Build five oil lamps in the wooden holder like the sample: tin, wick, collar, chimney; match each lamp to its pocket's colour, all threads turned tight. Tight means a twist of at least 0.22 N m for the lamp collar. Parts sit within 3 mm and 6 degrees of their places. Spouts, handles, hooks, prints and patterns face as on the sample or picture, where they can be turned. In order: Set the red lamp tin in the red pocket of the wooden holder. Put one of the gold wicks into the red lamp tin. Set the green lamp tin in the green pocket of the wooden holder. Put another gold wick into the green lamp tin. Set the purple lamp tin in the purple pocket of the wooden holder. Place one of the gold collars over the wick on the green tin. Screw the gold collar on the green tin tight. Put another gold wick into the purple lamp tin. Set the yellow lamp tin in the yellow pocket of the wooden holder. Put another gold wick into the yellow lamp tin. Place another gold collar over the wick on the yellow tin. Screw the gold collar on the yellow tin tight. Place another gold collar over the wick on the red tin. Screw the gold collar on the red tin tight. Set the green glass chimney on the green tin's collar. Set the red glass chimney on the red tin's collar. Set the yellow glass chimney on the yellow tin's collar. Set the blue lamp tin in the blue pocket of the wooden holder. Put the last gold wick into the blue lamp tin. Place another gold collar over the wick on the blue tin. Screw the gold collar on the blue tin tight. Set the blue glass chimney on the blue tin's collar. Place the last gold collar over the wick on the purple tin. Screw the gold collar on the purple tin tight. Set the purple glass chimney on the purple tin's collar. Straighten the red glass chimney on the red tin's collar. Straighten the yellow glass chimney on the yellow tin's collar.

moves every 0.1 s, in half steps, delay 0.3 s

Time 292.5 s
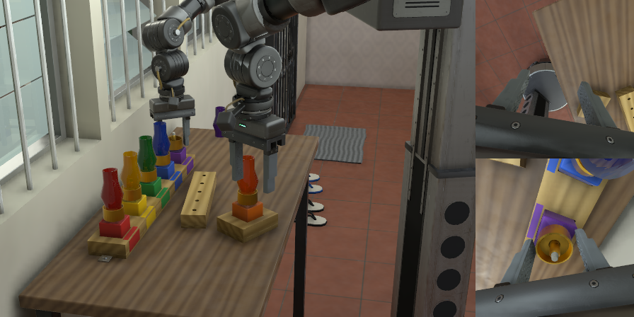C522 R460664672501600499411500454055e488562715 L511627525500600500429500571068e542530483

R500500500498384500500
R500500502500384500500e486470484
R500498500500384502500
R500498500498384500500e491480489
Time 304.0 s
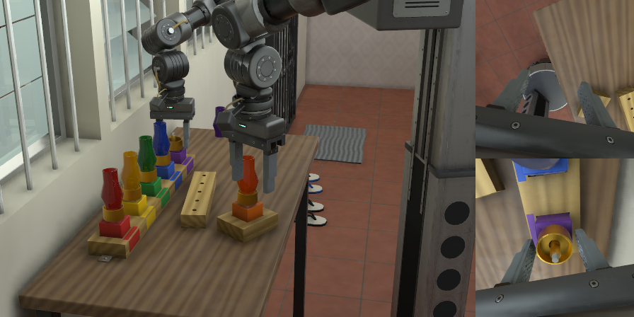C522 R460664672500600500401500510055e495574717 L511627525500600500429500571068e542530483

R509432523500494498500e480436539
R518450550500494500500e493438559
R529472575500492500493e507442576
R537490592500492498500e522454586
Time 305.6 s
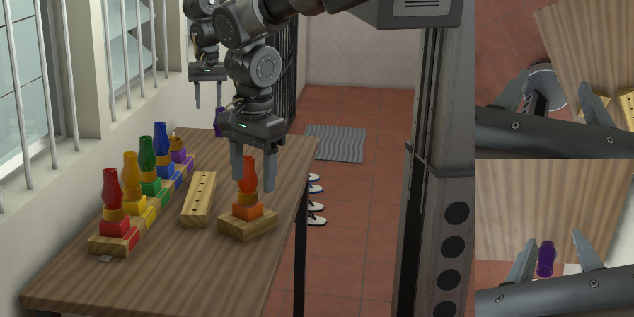C522 R482654727500600500400500492048e516550764 L511627525500600500429500571068e542530483

R511504527
R503500510500498500500
R500500502
hold
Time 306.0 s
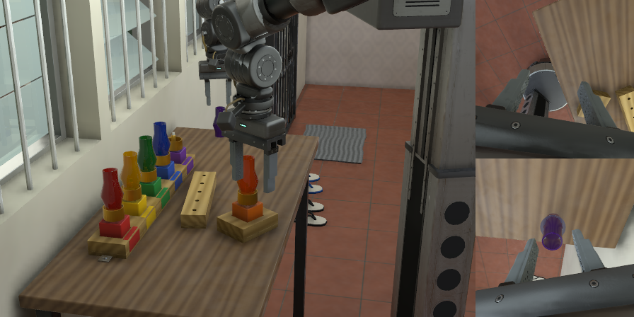C522 R487656741500600500401500488048e525548772 L511627525500600500429500571068e542530483

hold
R502510500
R504520500
R504534498502500500500
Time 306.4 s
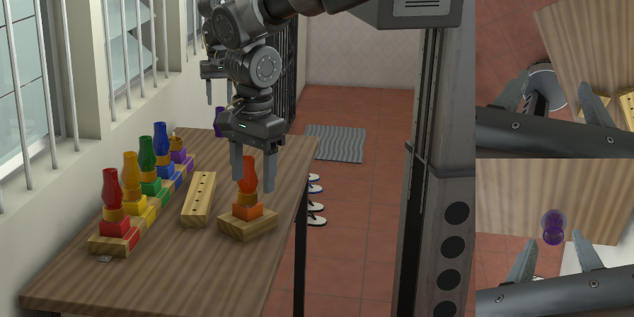C522 R488657744500600500401500487048e526547772 L511627525500600500429500571068e542530483

R500540500
R500534500
R500522500500500502475
R500510500
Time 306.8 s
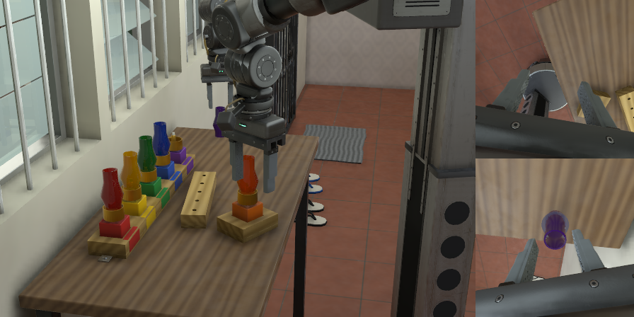C522 R489660744501600500401501487048e525550771 L511627525500600500429500571068e542530483

R502506500
hold
R500502500
hold
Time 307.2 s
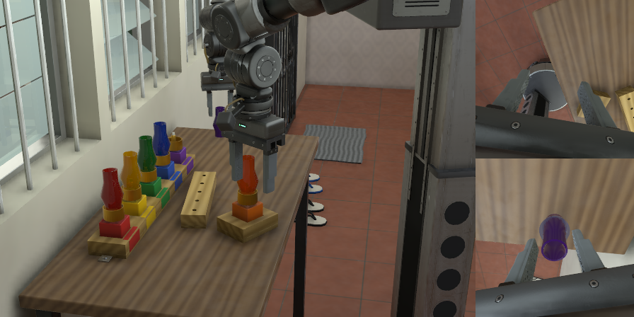C522 R489666744500600500401500487044e524553770 L510627525500600500429500571068e542530483

hold
R500502500500500500490
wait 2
R500484500
R498462496
R492430483
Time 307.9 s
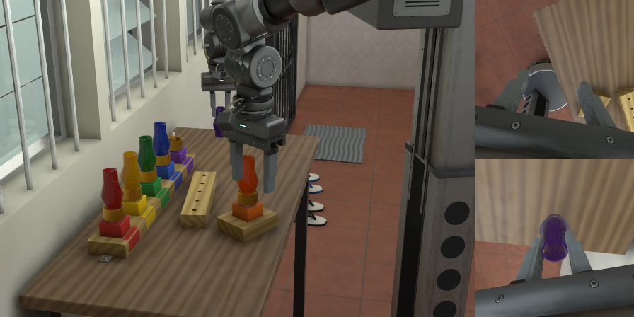C522 R489666744500600500401500487030e524553769 L511627525500600500429500571068e542530483

R486410465
R477410438
R466424417500500498500
R460444402e435492457
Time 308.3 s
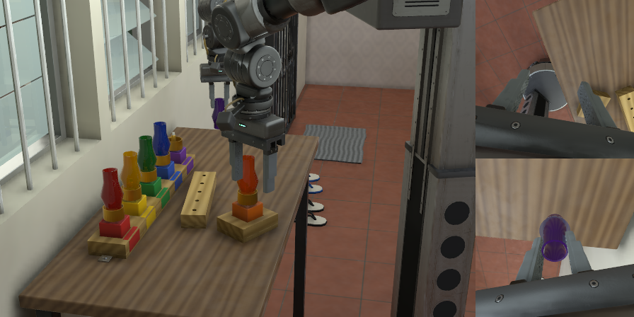C522 R488656741500600500401500487030e525549771 L510627525500600500429500571068e542530483

R455458394
R455468390
R457476390e423500426
R457480390e422488420
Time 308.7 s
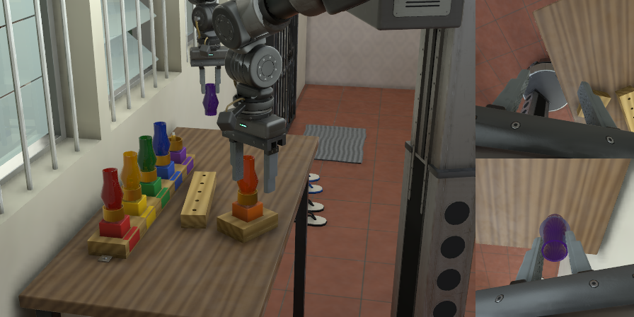C522 R481642725500600500401500487030e517545767 L511627525500600500429500571068e542530483

R457480390498502500500e421476411
R457484390e429482406
R455486388
R457490394e444490400
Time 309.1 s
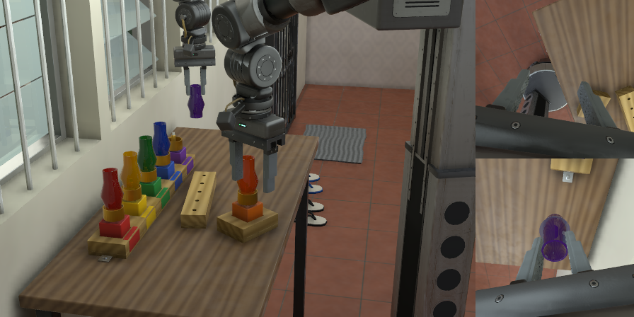C522 R473638705500600500401500487030e501545752 L511627525500600500429500571068e542530483

R463492404e453484405
R472496429e467488427
R483502456
R492502481
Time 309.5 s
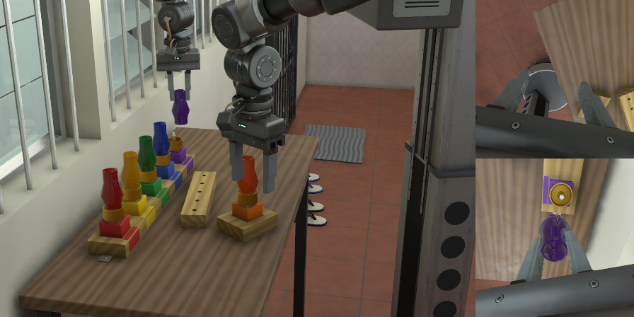C522 R463635681501600500401501488030e488542733 L510627525500600500429500571068e542530483

hold
hold
hold
hold
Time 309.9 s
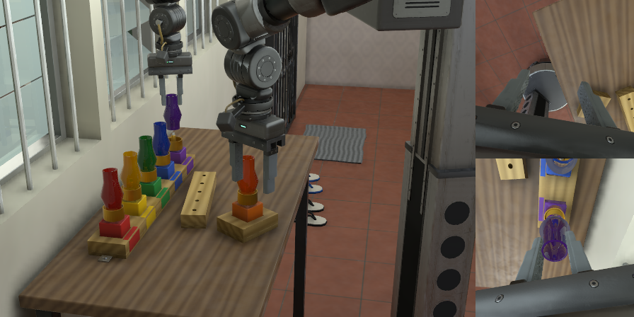C522 R460635672500600500401500488030e484541722 L511627525500600500429500571068e542530483

R502508498502500502500
R504518498
R502526500
R500530502
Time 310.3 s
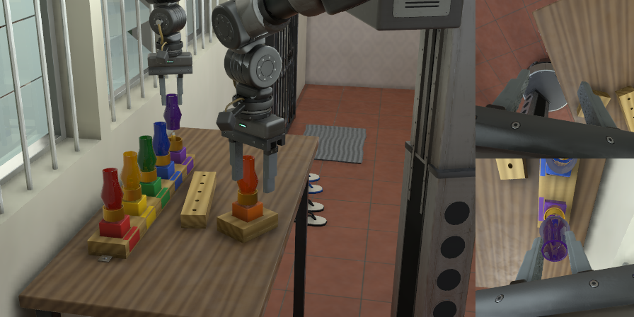C522 R460635672500600499401500488030e484541722 L511627525500600500429500571068e542530483

R500528502
R500522500500502500500
R500516500500512500500
R502514500500526500500
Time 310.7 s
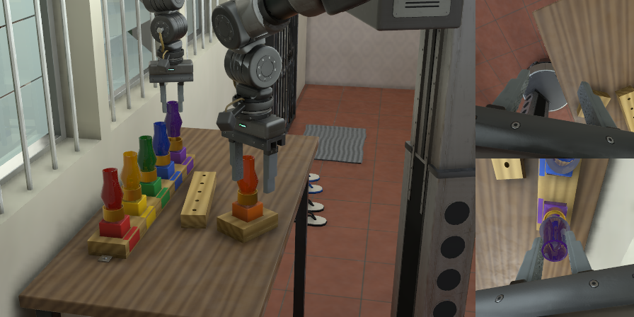C522 R460641672500600500401500488030e484544721 L511627525500600500429500571068e542530483

R500512500500534500500
R500514500500534500500
R500516500500534500500
R500514500500532500500
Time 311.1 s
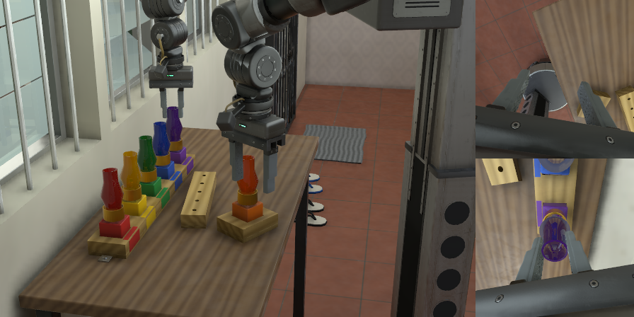C522 R460644672500600500400500500030e484547720 L511627525500600500429500571068e542530483

R500508500500522500500
R500504500
hold
hold
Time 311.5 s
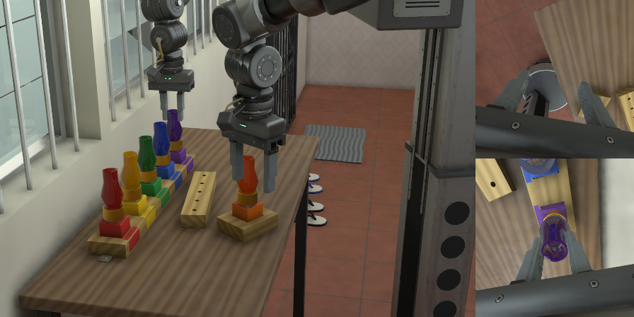C522 R460645672500600500402500521030e485550720 L511627525500600500429500571068e542530483

R500504500500502500518
hold
hold
hold
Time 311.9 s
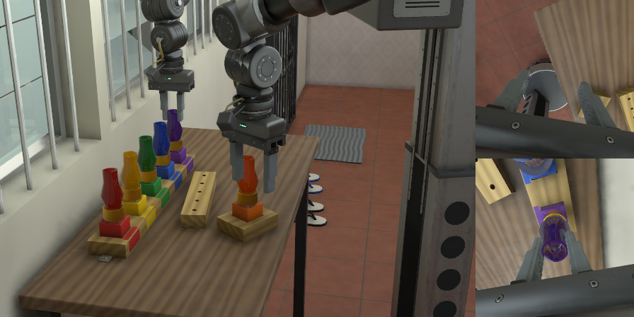C522 R460645672500600500403500523030e485550720 L511627525500600500429500571068e542530483

R500490500
R502474500500498502500
R502456500
R504442502500498500500e493456511
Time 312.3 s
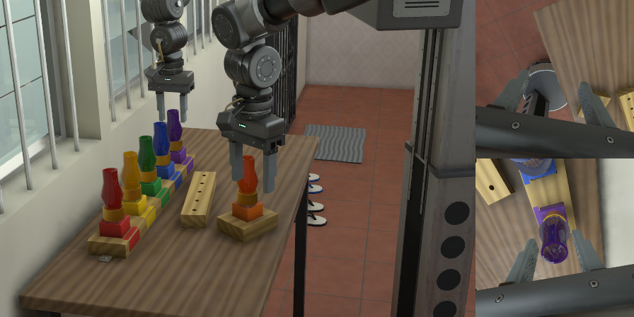C522 R460646672500600500403500524048e485550720 L510627525500600500429500571068e542530483

R520442512500494500500e494442521
R545456525500486500500e505452540
R571476538500478498500e516476554
R584488549500468498500e526490565
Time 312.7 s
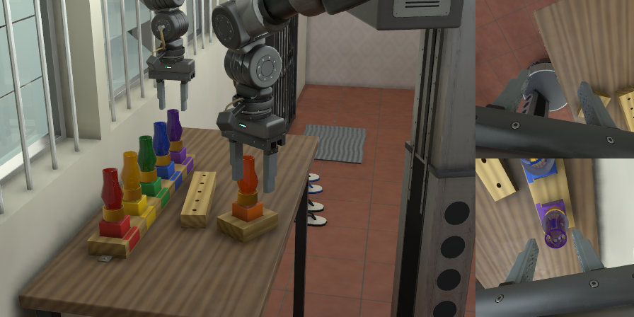C522 R461636672499600500402499522048e484545722 L511627525500600500429500571068e542530483

R593496554500462498520e530496565
R593500552500462500500
R588502548500462498500
R582504543500462498500
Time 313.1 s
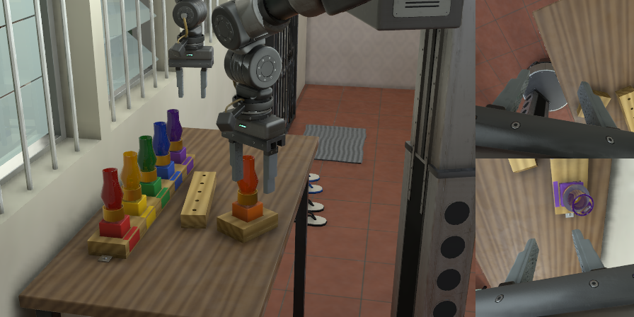C522 R475632680499600500400499504048e487538732 L511627525500600500429500571068e542530483

R566502535500466498500
R545502525500478500500
R524502515502488500500
hold
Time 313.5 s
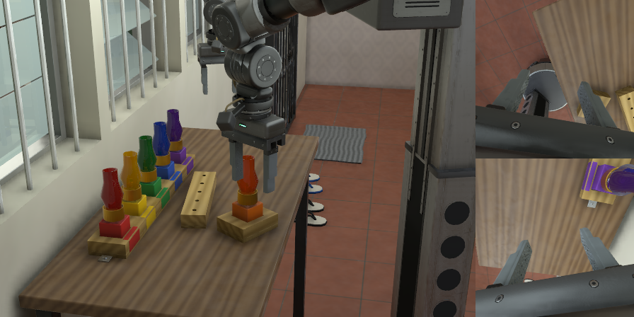C522 R492632690500600500403500478068e494539744 L511627525500600500429500571068e542530483

R502500500
hold
hold
L487500510500500500492
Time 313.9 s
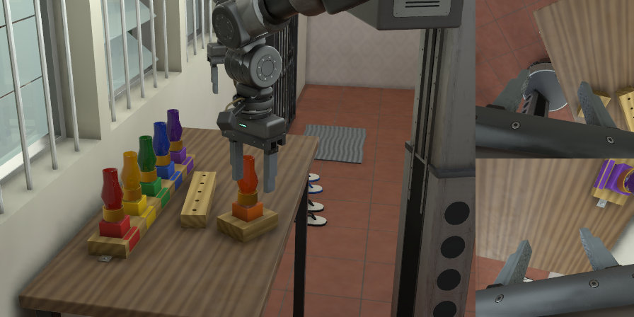C522 R497632692499600501405500470068e496540747 L511627525500600500429500571068e542530483

L470500520
L442500537
L419502548500502500500
L406504557
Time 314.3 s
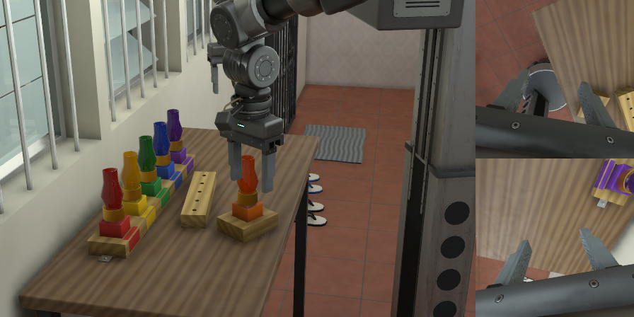C522 R497632692500600501405500470068e496540747 L509627526500600500429500571068e541530483

L404502560
L404502560
L406502559e431500579
L404502560500502502500e433502584
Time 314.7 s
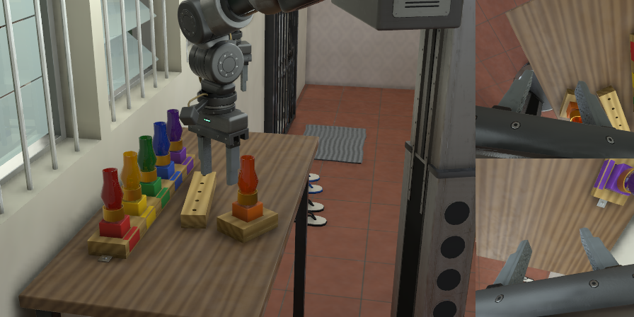C522 R497632692500600501405500470068e496540747 L495628534501600500430501571060e528531493

L404502560e440502588
L404504560
L404506560
L404506558
